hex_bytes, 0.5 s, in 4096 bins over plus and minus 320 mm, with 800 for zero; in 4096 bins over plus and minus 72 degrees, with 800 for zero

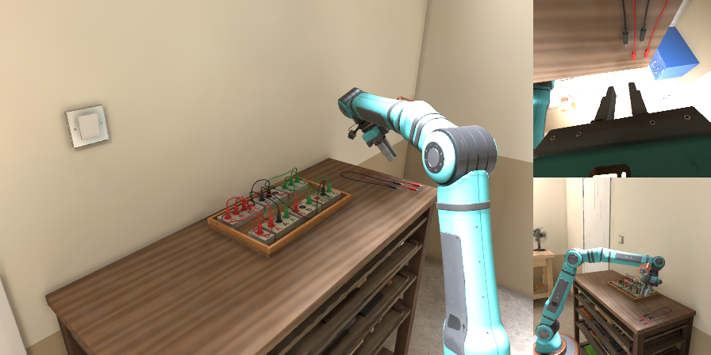R 423 496 1279, 59 76 -26, 47 -7 88, 24. Base. Camera 632, -1 41 91, 100 1 0

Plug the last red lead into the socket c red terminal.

7F29B7A1A8BF7B0856C94800800800
